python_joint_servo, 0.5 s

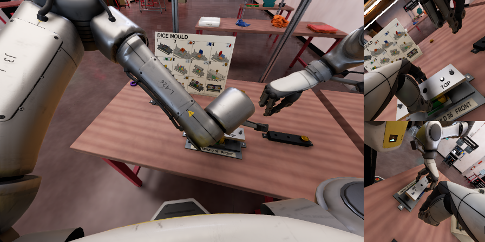R joints 60 112 -50 133 140 -59 -51, 401 -348 153, 0 0 -100, 15 99 0, 0, tips 17 41 134, 19 53 135, 7 47 73, -11 44 66. L joints 115 17 -95 131 60 -77 129, 399 -179 81, 0 -1 -100, -95 31 0, 49, tips 13 -17 134, 26 -82 135, 7 -82 134, -12 -46 60. Torso joints 633. Base. Camera 130 -11 467, 64 -7 -77, -10 -99 0
right.servo_j([1.047, 1.962, -0.866, 2.326, 2.444, -1.024, -0.894])
right.gripper.move(0.000)
right.move_thumb(0.017, 0.041, 0.134)
right.move_index(0.019, 0.053, 0.135)
right.move_middle(0.007, 0.047, 0.073)
right.move_ring(-0.011, 0.044, 0.066)
left.servo_j([2.005, 0.296, -1.655, 2.283, 1.042, -1.343, 2.245])
left.gripper.move(0.049)
left.move_thumb(0.013, -0.017, 0.134)
left.move_index(0.026, -0.082, 0.135)
left.move_middle(0.007, -0.082, 0.134)
left.move_ring(-0.012, -0.046, 0.060)
torso.move(0.633)
base.move(0.000, 0.000, 0.000)

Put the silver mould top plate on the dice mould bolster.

right.move_thumb(0.018, 0.045, 0.132)
right.move_index(0.019, 0.055, 0.135)
left.servo_j([2.009, 0.297, -1.651, 2.283, 1.047, -1.344, 2.242])
left.gripper.move(0.034)
left.move_thumb(0.014, -0.040, 0.130)
left.move_index(0.025, -0.071, 0.133)
left.move_middle(0.006, -0.072, 0.133)
